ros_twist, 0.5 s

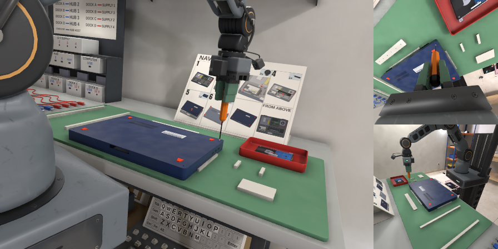R 585 2 161, 0 0 -100, -20 -98 0, 18. Base. Camera -9 -317 257, 78 57 -27, 61 -78 12

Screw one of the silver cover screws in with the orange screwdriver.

twist: {linear: {x: 0.005, y: 0.006, z: -0.004}, angular: {x: 0.01, y: 0.00, z: -1.53}}
gripper: {position: 0.008}
cmd_vel: {linear: {x: 0.000, y: 0.000}, angular: {z: 0.000}}
